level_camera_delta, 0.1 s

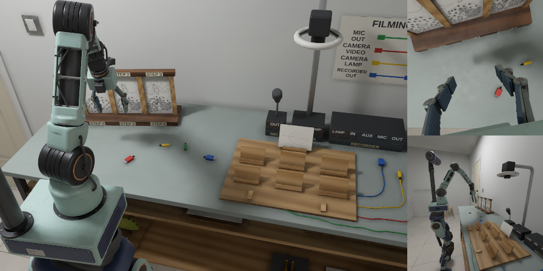R -398 848 1303, 2 98 21, 100 -1 -6, 90. Base. Camera 1021, -3 61 79, 100 5 0

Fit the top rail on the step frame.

done
